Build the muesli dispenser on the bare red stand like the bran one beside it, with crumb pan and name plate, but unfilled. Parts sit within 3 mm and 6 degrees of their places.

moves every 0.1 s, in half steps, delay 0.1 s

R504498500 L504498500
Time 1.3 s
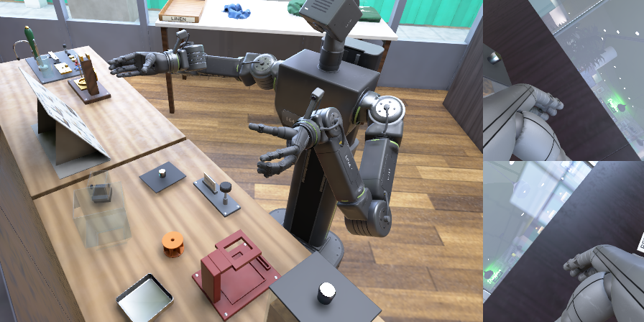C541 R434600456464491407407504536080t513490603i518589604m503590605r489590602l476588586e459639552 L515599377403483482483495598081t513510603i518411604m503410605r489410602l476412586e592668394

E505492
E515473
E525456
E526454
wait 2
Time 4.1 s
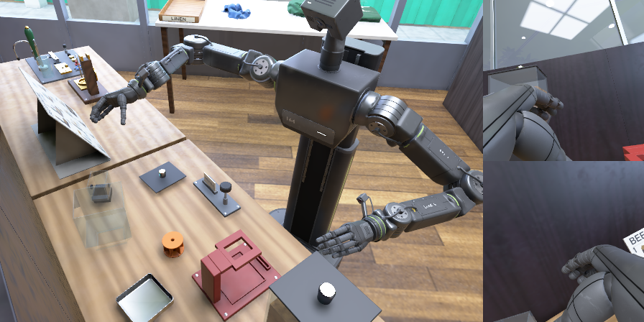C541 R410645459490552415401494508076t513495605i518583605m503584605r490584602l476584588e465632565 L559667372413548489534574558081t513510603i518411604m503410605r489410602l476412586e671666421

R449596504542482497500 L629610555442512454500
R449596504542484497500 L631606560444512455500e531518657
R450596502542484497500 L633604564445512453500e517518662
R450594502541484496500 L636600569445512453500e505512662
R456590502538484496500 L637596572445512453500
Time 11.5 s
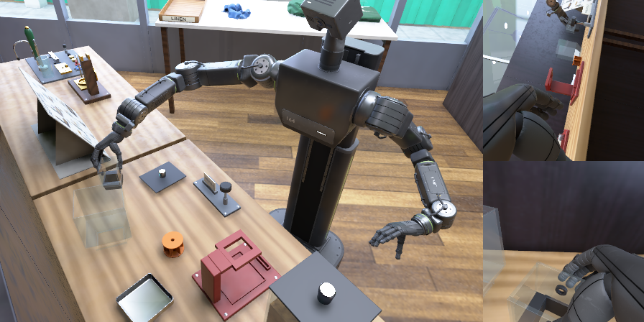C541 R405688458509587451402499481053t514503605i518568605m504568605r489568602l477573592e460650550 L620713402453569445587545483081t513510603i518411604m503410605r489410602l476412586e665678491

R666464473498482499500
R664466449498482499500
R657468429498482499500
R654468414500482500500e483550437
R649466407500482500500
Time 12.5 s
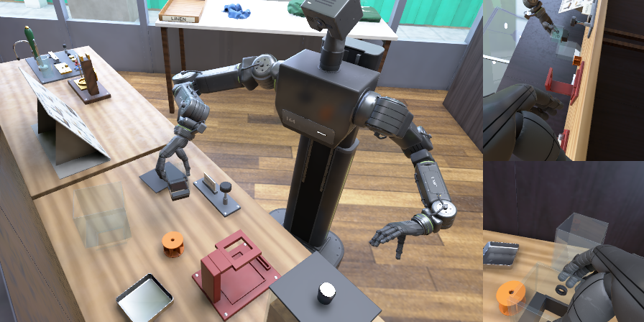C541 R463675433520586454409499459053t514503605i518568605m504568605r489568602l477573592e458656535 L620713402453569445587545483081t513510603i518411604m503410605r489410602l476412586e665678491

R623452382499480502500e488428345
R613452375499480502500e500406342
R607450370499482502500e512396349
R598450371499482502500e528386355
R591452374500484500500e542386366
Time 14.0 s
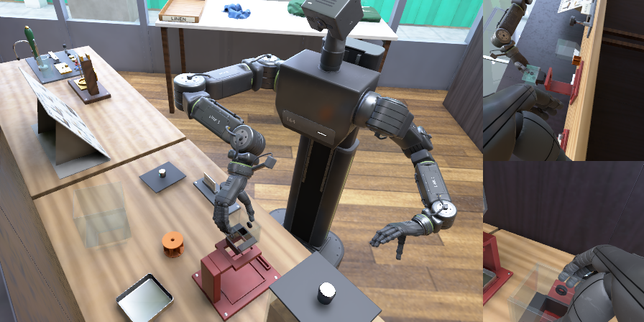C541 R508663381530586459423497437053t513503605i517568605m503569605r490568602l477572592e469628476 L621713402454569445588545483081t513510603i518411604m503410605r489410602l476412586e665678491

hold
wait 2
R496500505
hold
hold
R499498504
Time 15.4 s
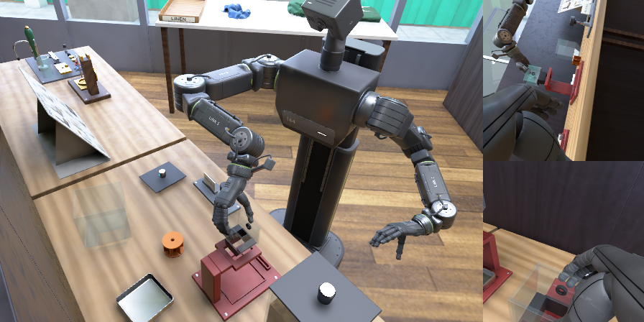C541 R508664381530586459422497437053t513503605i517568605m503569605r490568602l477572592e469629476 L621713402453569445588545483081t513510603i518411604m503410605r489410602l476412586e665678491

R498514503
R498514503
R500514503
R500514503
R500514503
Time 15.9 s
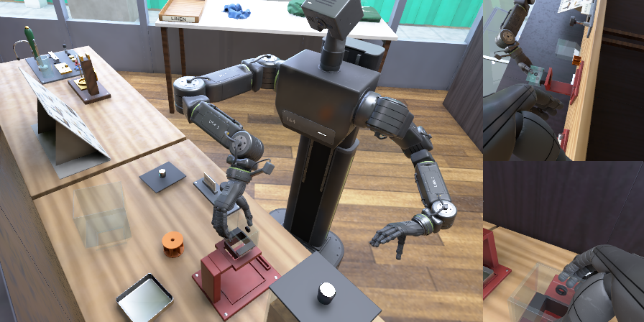C541 R507667381530586459422497437053t513503605i517568605m503569605r490568602l477572592e469631476 L621713402453569445588545483081t513510603i518411604m503410605r489410602l476412586e665678491

R500514503
R500514503e500502500
R500514503
R500514503
R500514503
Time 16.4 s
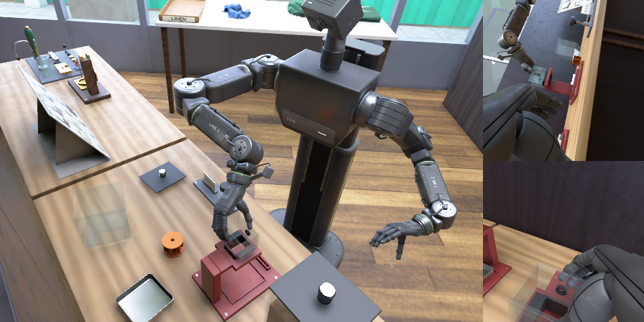C541 R507671381530586459422497437053t513503605i517568605m503569605r490568602l477572592e469632476 L621713402453569445588545483081t513510603i518411604m503410605r489410602l476412586e665677491

R500514503
R500514503
Rt501522498m500493499l500499500
hold
hold
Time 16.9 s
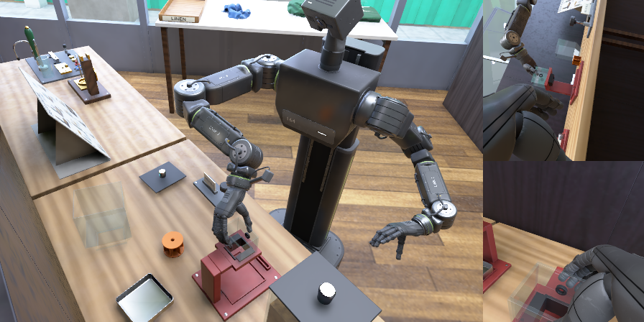C541 R507673381530586459422497437053t513503605i517568605m503569605r490569602l477571592e469634476 L621713402453569445588545483081t513510603i518411604m503410605r489410602l476412586e665677491

hold
Rt501521499l500499500
Rt500510500i500494499m500497499r500498500
Rt500499500i500501500m500501500r500501500l500501500
Rl500502500
Rt500499500i500502500m500502500r500502500l500502500
Rt500498500i500502500m500502500r500502500
Rt500497500i500503500m500503500r500503500l500503500
Rt500495500i500508500m500509500r500509500l500506498
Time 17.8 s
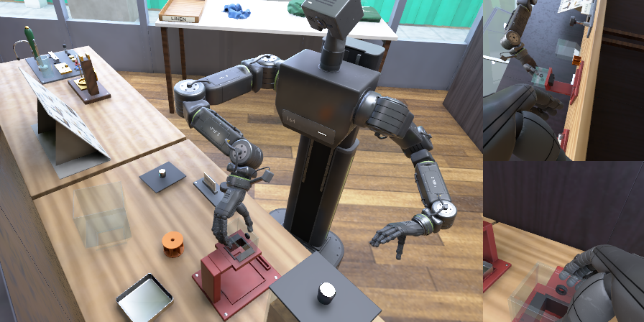C541 R508673381530586459422498437059t513500604i517572605m503572605r490571602l477573592e469634476 L621713402453569445588545483081t513510603i518411604m503410605r489410602l476412586e665677491

Rt500498500m500508500
Rt500501500l500505498
Rl500505498
R499492504
R498478506
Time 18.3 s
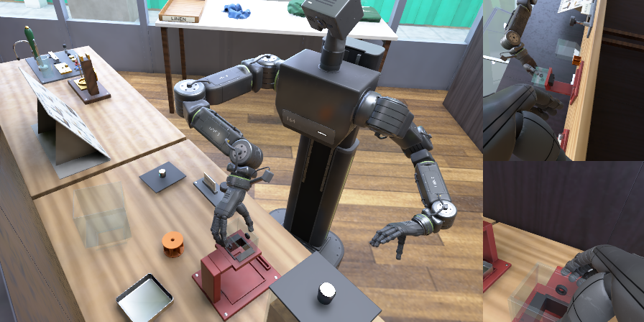C541 R508673381530586459422498437068t513499605i518579605m503580605r490580602l477579590e469634476 L621713402453569445588545483081t513510603i518411604m503410605r489410602l476412586e665677491

R496460509t499500500
R493444512
R491436516
R488436519e489460517
R489450517e489466517
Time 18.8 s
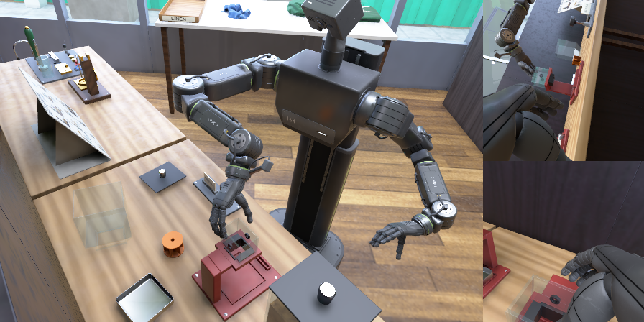C541 R506665382530586459422498437068t513499604i518579605m503580605r490580602l477580590e468631477 L621713402453569445588545483081t513510603i518411604m503410605r489410602l476412586e665677491

R492468511e493476512
Re499494502
R499494504
hold
hold
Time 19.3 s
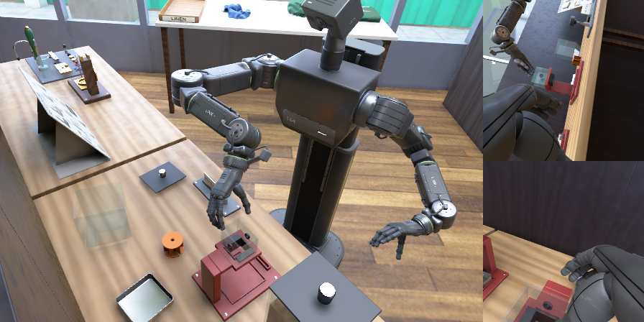C541 R505660384530586459422498437068t513499604i518579605m503580605r490580602l477580590e467627479 L621713402453569445588545483081t513510603i518411604m503410605r489410602l476412586e665677491

R500498503
Ri500501500
Rt500498500i501504500m501502500r500493500l500499500
Rt500494500i502507500m501505500r500471491l502482503
Rt500492499i502507499m502508500r501457472l505459491
Rt500493499i501505499m502508500r502466459l505457468
Rr501484465l502476457
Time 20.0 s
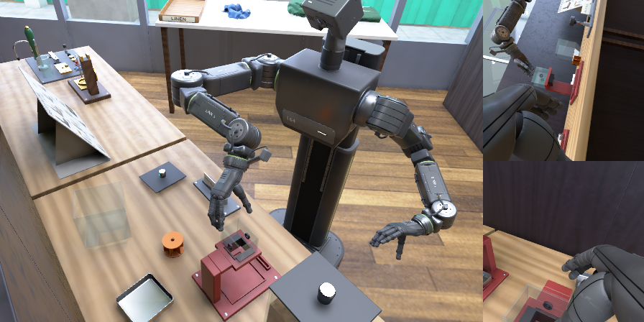C541 R505660384530586459422498437080t512492604i519587605m505586605r490541584l482545590e467627479 L621713402453569445588545483081t513510603i518411604m503410605r489410602l476412586e665677491

Rl500496471
Rl500503488
Rt500503501i500499500m500499500r501500497l500501497
R487502497500500497500t500510501i500494501m500494500l500500498
R467506490496498495500t500515501i500489501m500488500l500500499
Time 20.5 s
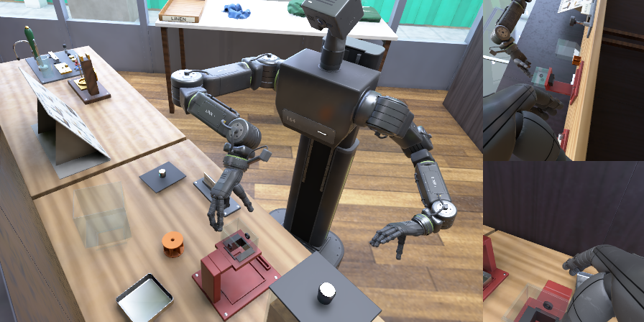C541 R505660384530586459422498437080t512490603i520588605m506590605r491533556l482533551e467627479 L621713402453569445588545483081t513510603i518411604m503410605r489410602l476412586e665677491

R440512479493496492500t500513500i500487500m500489500
R413520472492496491500t500511500i500489500m500489500
R388534472488494489500t500512500i500489500m500488500e476530537
R365548480485492486500t500514500i500488500m500488500
R355564502484490485500t500513500i500489500m500488500
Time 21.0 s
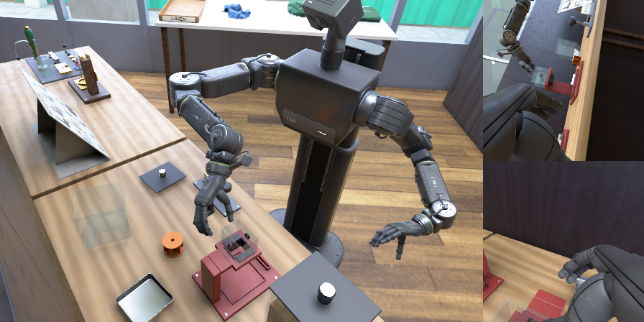C541 R492664379536583457424500435045t512512605i519569606m505570606r492533555l482533550e464632484 L621713402453569445588545483081t513510603i518411604m503410605r489410602l476412586e665678491

R353578531482490484500t500509500i500489500m500488500
R358588558482490484500t500501499i500498499m500498499
R364594572482490484500t501509497i500494498m500495498r499501498l500500499
R378596588483490482500t501500500i500499500m500498500r499500500l501500500e477552593
R395600601483490482500t501506499i500496500m500495499r500500499l500500499e484558596
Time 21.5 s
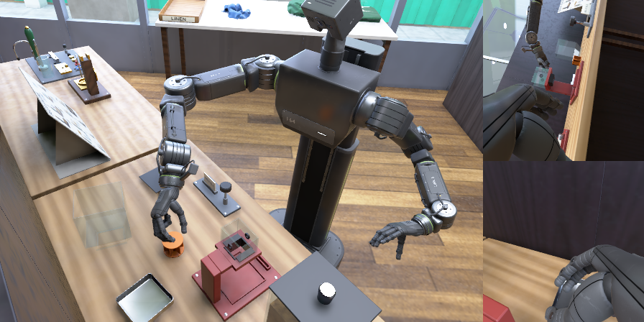C541 R465679385549573452429501429020t513525603i520557604m505559604r492534554l482533549e458643500 L621713402453569445588545483081t513510603i518411604m503410605r489410602l476412586e665678491

R417604612482492484500t501511497i499494499m499493498r500500498l500500498e492570602
R436606620482492484500t499499501i500499501m500499501r500500501l500500501
R455604614484492485500t499500500i501500500m500500501r500500501l500500501
R470600598487492487500t500506498i500496499m500496499r500500499l500500499
R484592571489494492500t500496501i500501500m500501500r500500501l500500501
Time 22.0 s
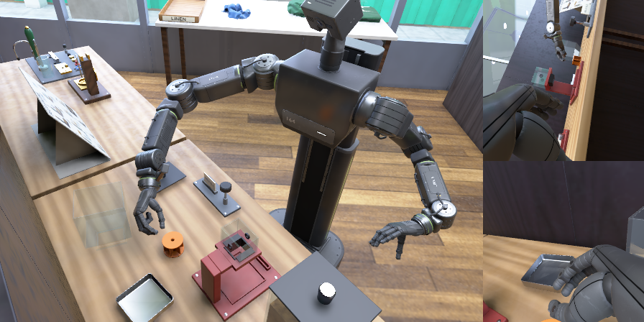C541 R451698404559562448433501425014t513528603i520554605m505555605r492534555l482533550e457655516 L621713402453569445588545483081t513510603i518411604m503410605r489410602l476412586e665678491

R496580542494496495500m500502501
R503560520
hold
hold
hold
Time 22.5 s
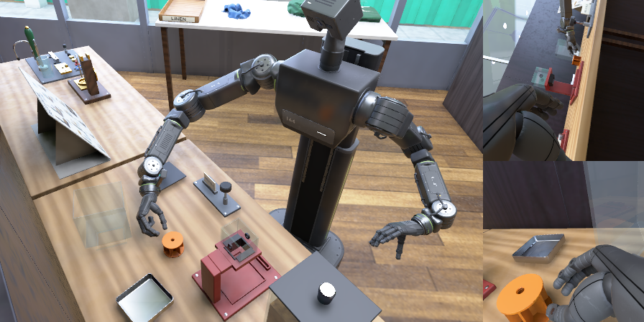C541 R450712413563557447436500424018t513524604i520555605m505555605r492534556l482533551e462668521 L621713402454569445588545483081t513510603i518411604m503410605r489410602l476412586e665678491

hold
R502500501
hold
R506504495500498500500
R514512485500496500500
R521520479500494500500
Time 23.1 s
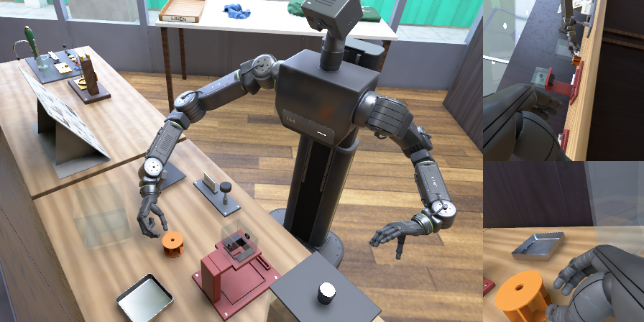C541 R450713413563557448436500423018t513524604i520555605m505555605r492534556l482533551e463669520 L621713402454569445588545483081t513510603i518411604m503410605r489410602l476412586e665678491

R527522475
R525520477499496502500
R526514479
R518510486
hold
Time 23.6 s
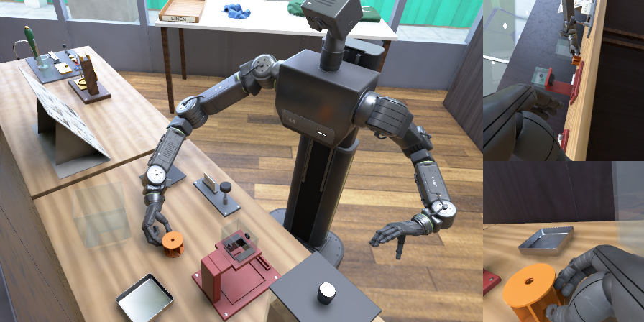C541 R455717408564557449438500421018t513524604i520555605m505555605r492534556l482533551e465672516 L621713402454569445588545483081t513510603i518411604m503410605r489410602l476412586e665678491

hold
R503500500
hold
hold
hold
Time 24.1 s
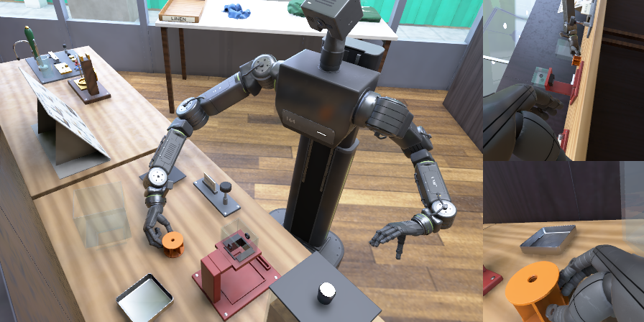C541 R456718408564557449438500421018t513524604i520555605m505555605r492534556l482533551e465672516 L621713402454569445588545483081t513510603i518411604m503410605r489410602l476412586e665678491

hold
R503498500
hold
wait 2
Rt500503500i500498500m500497500
R502498501t500505500i500496500m500495500
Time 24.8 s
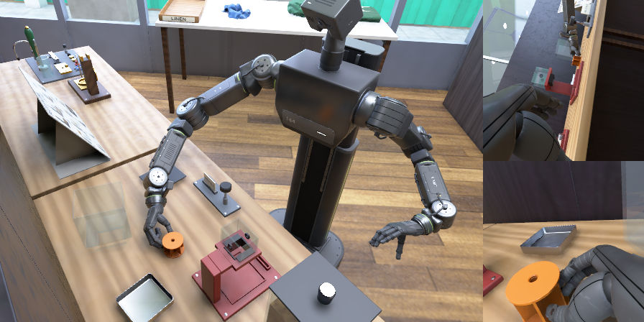C541 R456718407564557449438500421018t513524604i520555605m505555605r492534556l482533551e465672515 L621713402454569445588545483081t513510603i518411604m503410605r489410602l476412586e665678491

Rm500495500
Rt500504500i500496500m500495500
Rt500504500i500496500m500495500
Ri500496500m500495500
Rt500504500i500495500m500495500
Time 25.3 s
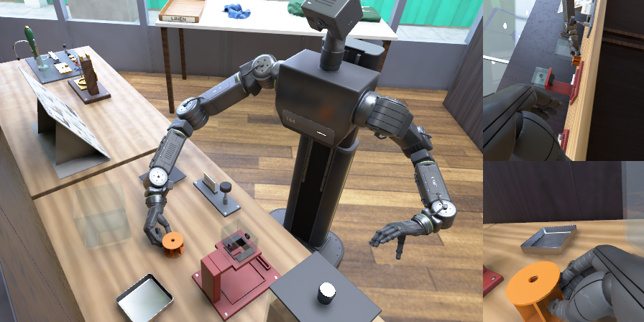C541 R456718407564557449438500421004t513531604i520549605m505547605r492534556l482533551e465672515 L621713402454569445588545483081t513510603i518411604m503410605r489410602l476412586e665678491

Rt500504500i500495500m500495500
Rt500499500i500495500m500499499
Rt500504498i500499499m500498498l501500499
Rt500510496i499498498m500496497r500500498l501500498
Rt501514495i499497498m500495498
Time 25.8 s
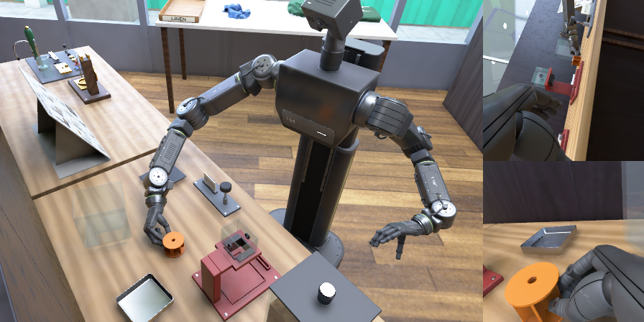C541 R456718407564557449438500421000t513532604i520544605m505544605r492534555l482533550e465672515 L621713402454569445588545483081t513510603i518411604m503410605r489410602l476412586e665678491

R502496501t501512496m499495498r500500497l501500498
R502486501l501500498
R502474501i499495498m499494497r500500498
R502462501r500500498l500500498e481468508
R500452503e479462511
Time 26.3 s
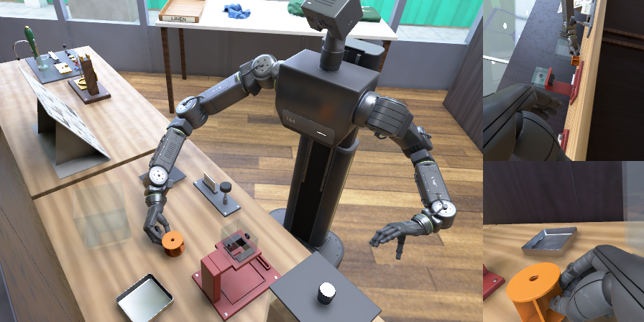C541 R456716407564557449438500421000t513533604i520545605m505544605r492533552l483533547e465671516 L621713402454569445588545483081t513510603i518411604m503410605r489410602l476412586e665678491

R502452501r500500498l500500498
R500458503
R502470501r500500498l500501498
hold
hold
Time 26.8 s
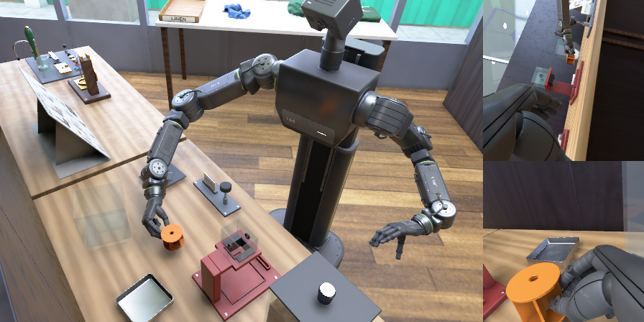C541 R456708407564558449438500421000t513533604i520545605m505544605r492533549l482533544e461665518 L621713402454569445588545483081t513510603i518411604m503410605r489410602l476412586e665678491

Rr500501499l500501499
hold
hold
R503484500501496506500
R506466499499492514500r500501499
R507440498497484523500
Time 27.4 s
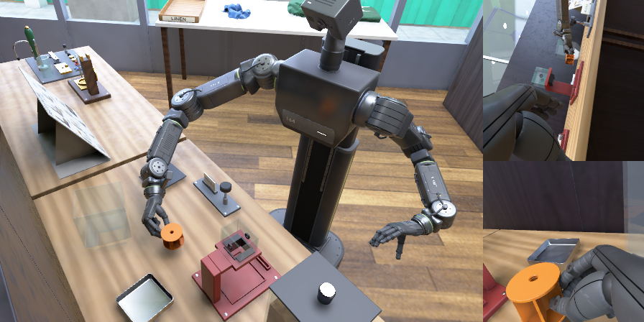C541 R456707407564558450439499421000t513533604i520545605m505544605r492534548l482535543e461665518 L621713402454569445588545483081t513510603i518411604m503410605r489410602l476412586e665678491

R510420497497478533500
R514398495496472542500
R515382494494468551500r499501500
R518370493495466556500e478428499
R518362493492464560500e481428495
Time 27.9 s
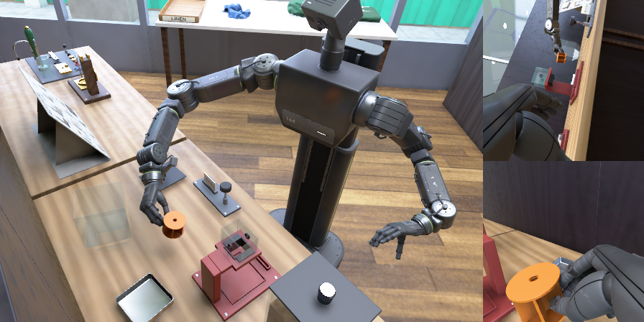C541 R458688406553574459457481412000t513533604i520545605m505544605r491536547l482535543e457653518 L621713402454569445588545483081t513510603i518411604m503410605r489410602l476412586e665678491

R519360495494462561500e484428491
R522362494494462561500e488432486
R526368492494462561500e491434478
R535382487494462561500
R555408477494462561500
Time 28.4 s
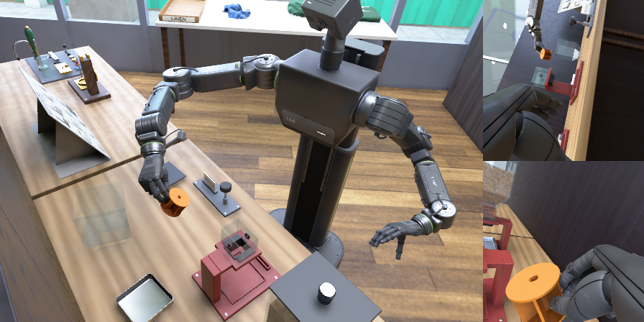C541 R461665405531589465488468406000t513533604i520545605m505544605r491536547l482535543e454642516 L621713402454569445588545483081t513510603i518411604m503410605r489410602l476412586e665678491

R577434465494462561500
R602462452494462561500
R621480441494462561500
R634484436494462561500
R638480434492462560500e532464399
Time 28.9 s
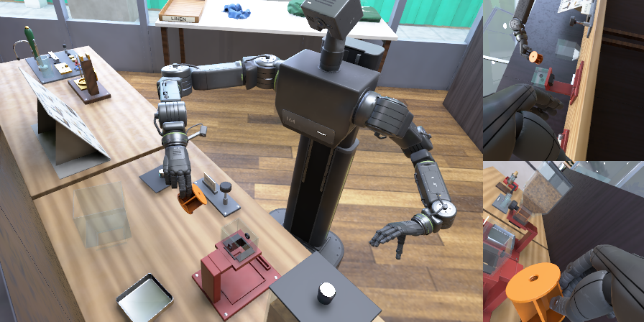C541 R476655397502594466526467409000t513533604i520545605m505544605r491536547l482535543e455634506 L621713402454569445588545483081t513510603i518411604m503410605r489410602l476412586e665678491

R630474438494462558500e538456401
R617466446493464555500e541448410
R601468454494468551500e543456417
R586472463496472545500e542462429
R571486469496476538500e538474441
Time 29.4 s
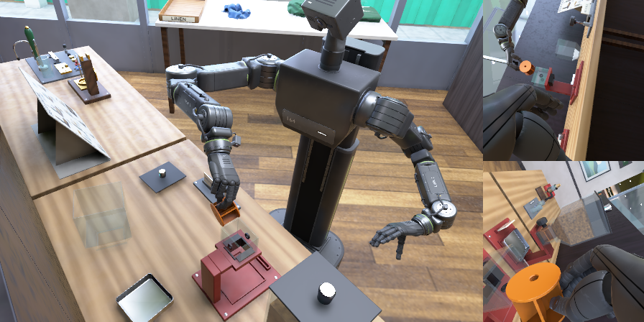C541 R499650385475588460557480420000t513533604i520545605m505544605r491536547l482535543e462626488 L621713402454569445588545483081t513510603i518411604m503410605r489410602l476412586e665677491

R559504475497480530500e532486451
R541520483496486522500e520498470
R523530493497490513500
R510526500
hold
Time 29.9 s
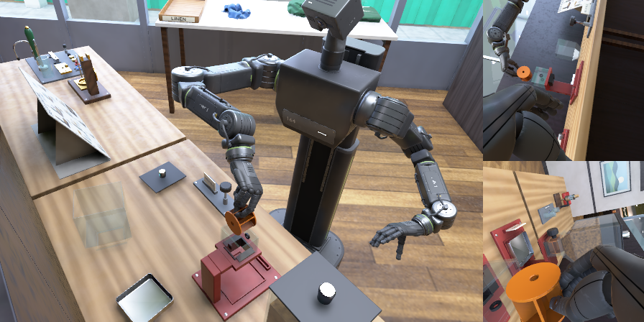C541 R508652380465582455568489428000t513533604i520545605m505544605r491536547l482535543e468624479 L621713402453569445588545483081t513510603i518411604m503410605r489410602l476412586e665677491

hold
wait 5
R498498503
hold
hold
hold
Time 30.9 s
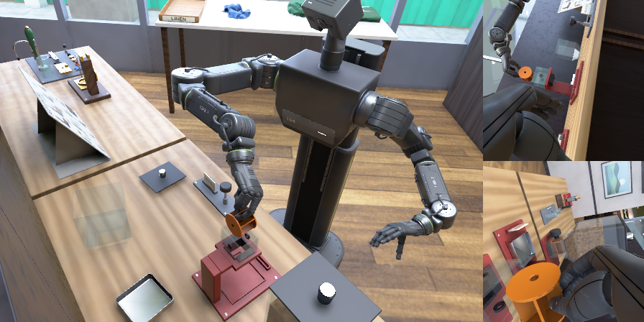C541 R508653380465582455569490428000t513533604i520545605m505544605r491536547l482535543e468625479 L621713402453569445588545483081t513510603i518411604m503410605r489410602l476412586e665677491

hold
R500502503499502502500
R499508504
R501512506498500503500
R499514504498500503500
R500514503
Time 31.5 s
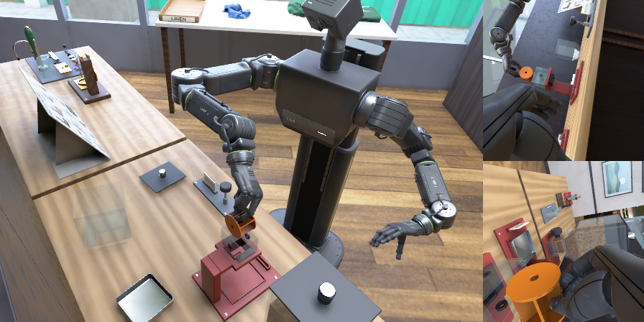C541 R508655380464581454569490428000t513533604i520545605m505544605r491536547l482535543e467625479 L621713402453569445588545483081t513510603i518411604m503410605r489410602l476412586e665677491

R500514503
R500516503
R500516503
R500514503
R500514503
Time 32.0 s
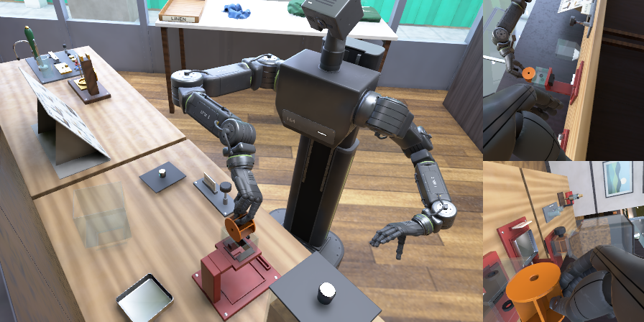C541 R508658380463581454568490428000t513533604i520545605m505544605r491536547l482535543e467627479 L621713402453569445588545483081t513510603i518411604m503410605r489410602l476412586e665677491

R500514503
R500514503
R500514503i498494497m500495498
R499514504
R499514504
